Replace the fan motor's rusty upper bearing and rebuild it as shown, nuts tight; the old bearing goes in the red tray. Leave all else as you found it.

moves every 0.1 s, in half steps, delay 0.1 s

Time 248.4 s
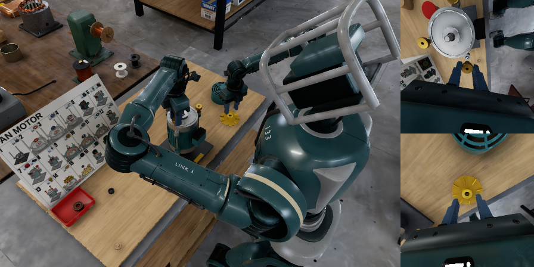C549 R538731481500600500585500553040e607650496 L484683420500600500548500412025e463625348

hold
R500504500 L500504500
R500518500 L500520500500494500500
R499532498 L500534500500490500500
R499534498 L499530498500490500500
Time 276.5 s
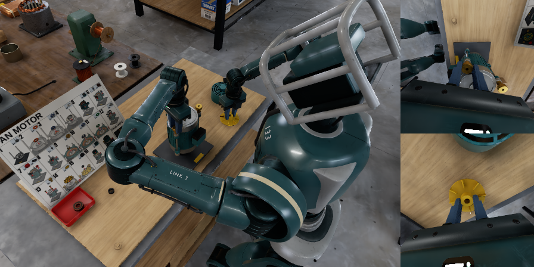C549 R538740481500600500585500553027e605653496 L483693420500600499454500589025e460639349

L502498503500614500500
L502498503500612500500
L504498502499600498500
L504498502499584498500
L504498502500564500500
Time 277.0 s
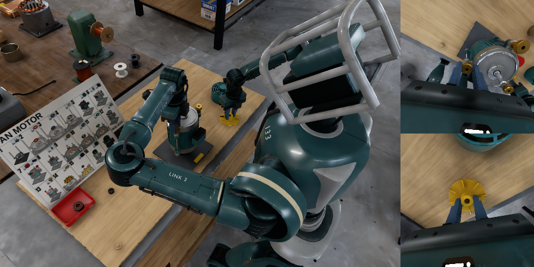C549 R538740481500600500585500553027e605653496 L483693420500600500546500589024e460641349

L503498500500548500500
L503498500500534500500
L503498500500522500500e501492502
hold
hold
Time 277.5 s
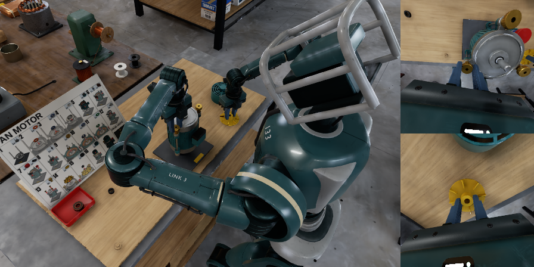C549 R538740481500600500585500553027e605653496 L483693421500600500573500568024e460641349

hold
L503498500500520500500
L503498500500538500500
L502498499498538501500
L502498499498530501500
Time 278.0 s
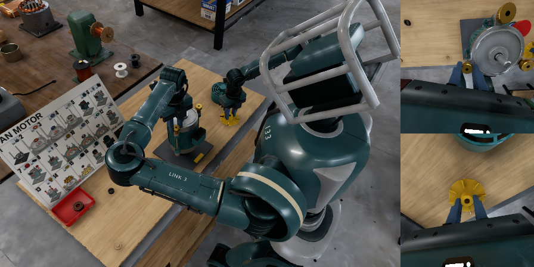C549 R538740481500600500585500553027e605653496 L483693421500600500584500555024e460641349

L502498499500520500500
L502498499500514500500
hold
hold
R500466500500498500500 L502498499498504501515
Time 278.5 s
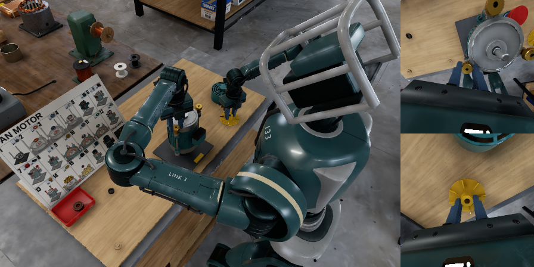C549 R538740481500600500585500553027e605653496 L483693421500600500590500544024e460642349

R499428498500496500500 L502498499498502501511
R494404495501492502500 L502498499500502500500
R487396489500490500500
R479396481499490498500 L497500500500500500500
R471398474499490498500 L498498501
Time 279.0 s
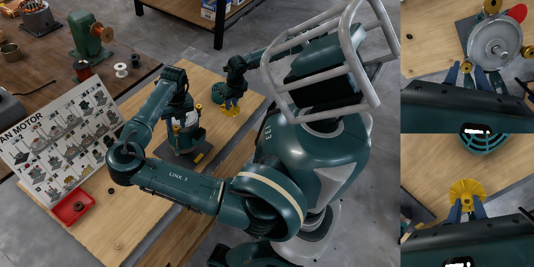C549 R537721480499600500582500557027e608648496 L484692421500600500591500542035e460641349

R465400468500488500500e466462500 L500478500
R462400468500488500500e462454498 L498458497500498500500
R464400467500488500500 L479452488500490500500
R463402465500490500500 L455460475500480500500
R454408459499490498500 L433482462500474500500
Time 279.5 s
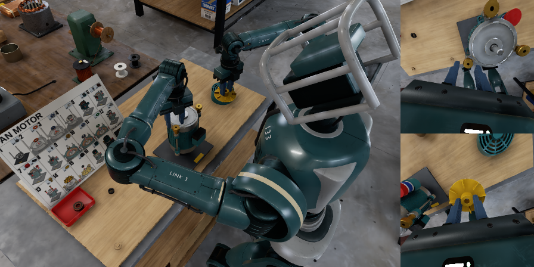C549 R528691471500600501575500567027e598635495 L480684419500600500588500547035e460637346

R446418452499488498500 L417508453500470500500
R435432443498488501500 L412530452500470500500
R427448436498488501500e416462472 L415542453500470500500
R424470431500488500500e408468465 L419552455500472500500
R419488428501490502500e407478459 L423558457500472500500
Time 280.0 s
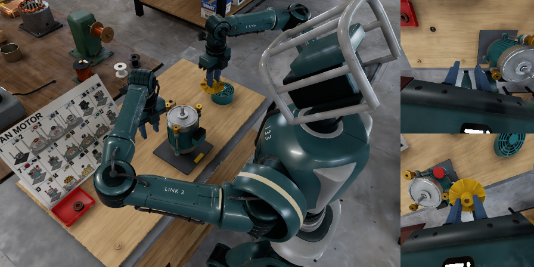C549 R513674458500600500568500573027e581627490 L461688408500600500574500567035e457641333

R418500426501490502500 L427564459500470500500
R419506428498488501500 L429568462500470500500
R429508438498490501500 L429568462501470502500
R443508452500492500500 L430568461501470502500
R469504473 L432568460500472500500
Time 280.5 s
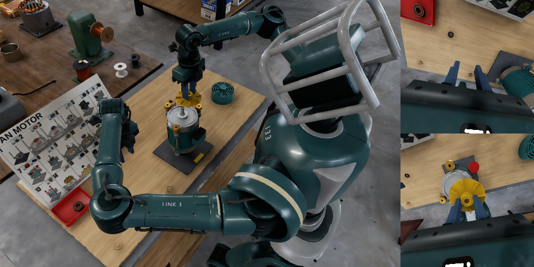C549 R491673438501600500560500580027e554624476 L439707396500600500551500586035e456650322

R491500491500498503500 L434570463500472500500
L446580472501470502500
R501500502 L460588479500472503500e502528506
L479582488498482501500e502528513
L493566497
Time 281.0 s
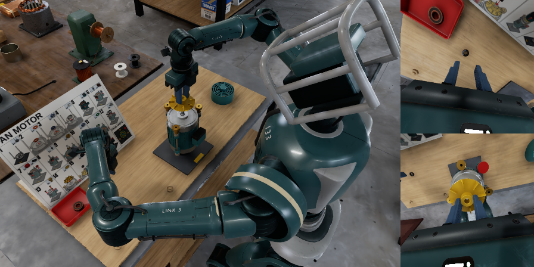C549 R488673436500600500559500581027e553624475 L425729388500600499527500596035e457659322

L498538501
L500512500501500502500
hold
hold
hold
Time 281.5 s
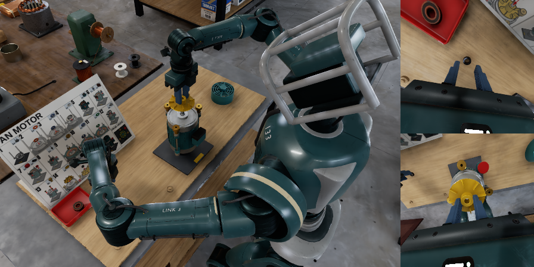C549 R488673436500600500559500581027e553624475 L425736388500600500525500597035e457661323

hold
L497498500
hold
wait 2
R502514499 L498522501
R502526499 L497544500
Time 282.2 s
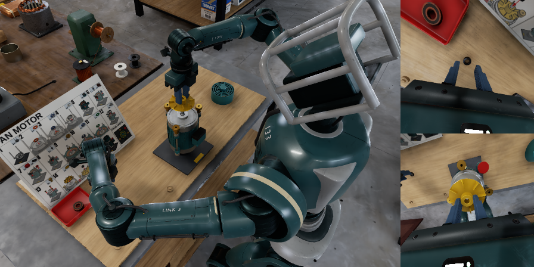C549 R488673436500600500559500581027e553624475 L425735388500600500525500597035e457661323

R500526500 L497546500
R500516500 L500532500
R502510499 L500516500
R502510499
L500500500
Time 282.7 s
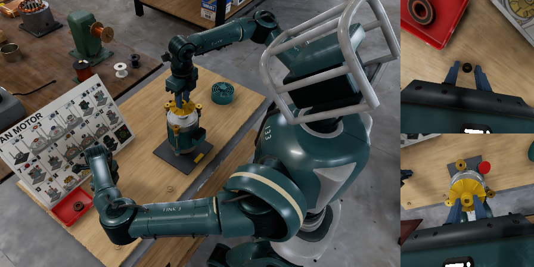C549 R489679436500600500559500581027e553627476 L424744388500600500525500597035e458665325

hold
R500500500
hold
R500502500 L500500500500500500465
R500516500
R500532500
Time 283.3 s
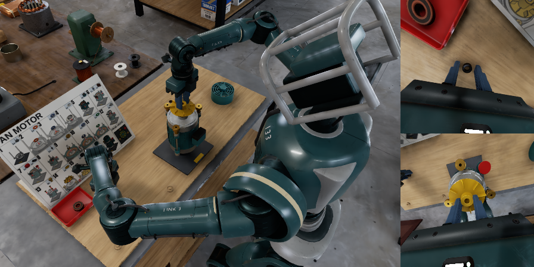C549 R489680436500600500559500581027e553628476 L424744388500600500525500597026e458665325

R500532500
R500522500
R500516500
R500514500e499498498
hold
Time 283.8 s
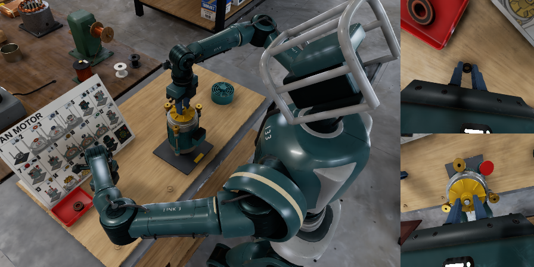C549 R489686436500600500559500581027e552631477 L424744388500600500525500597021e458665325

hold
hold
R500500500
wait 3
R500500500500500500519 L500468500
L501432502500502500500
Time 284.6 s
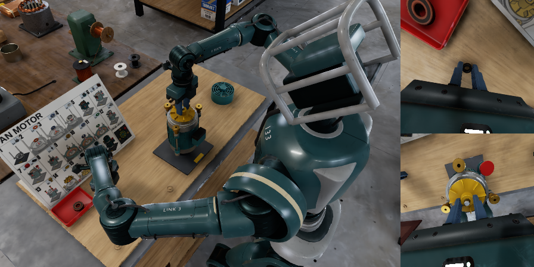C549 R489687436500600500559500581027e552630476 L424744388500600500525500597021e458664324

L509410506500506500500
L519404513499510498500
L532408524499510498500
R500498500 L546416533500510500500
R500480500 L555420542500510500500
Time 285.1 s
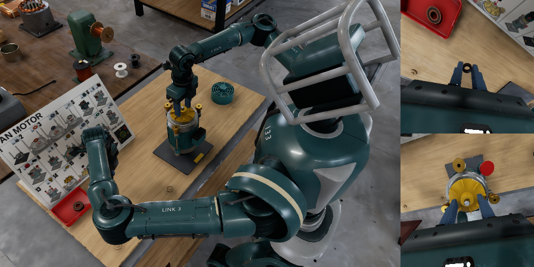C549 R489687436500600500559500581046e552630476 L429720392500600500532500595021e456654322

R500458500 L556420544499510498500
R503444505500502500500 L556422544499510498500
R510444517500504500500 L557422543502512499500
R526460550500508500500 L556422541500512500500
R544482582500510500500 L557422543500510500500
